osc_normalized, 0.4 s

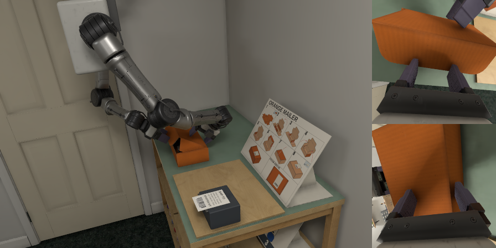R 400 -129 100, -59 42 -69, 76 0 -65, 85. L 237 -81 116, 75 -1 -66, -1 -100 0, 66. Base. Camera 106 -1311 727, 18 89 -41, 97 -24 -10

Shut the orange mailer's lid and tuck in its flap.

[-0.019, -0.002, -0.006, -0.003, -0.033, -0.009, -0.78, 0.102, -0.001, -0.079, 0.005, 0.083, 0.004, -0.40, 0.000, 0.000, 0.000]
